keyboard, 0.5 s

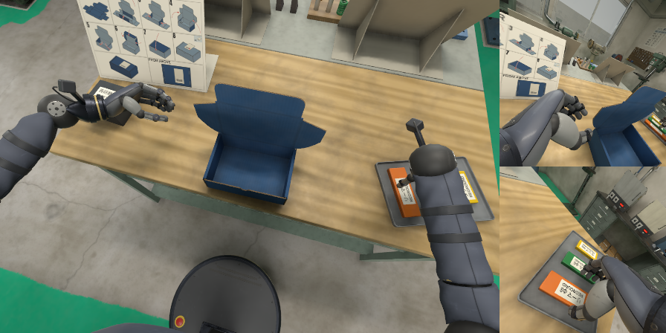R 453 604 202, 0 100 0, 100 0 6, 65, tips 15 7 125, 21 87 126, 4 87 126, -13 87 121, -27 89 109. L -221 491 364, 86 47 -22, -25 0 -97, 26, tips 15 -26 124, 21 -67 125, 4 -67 125, -13 -68 121, -27 -70 109. Base. Camera 1527, -1 92 39, 100 1 0

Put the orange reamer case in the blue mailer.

R> d3 f46 e3 x1 L> x1
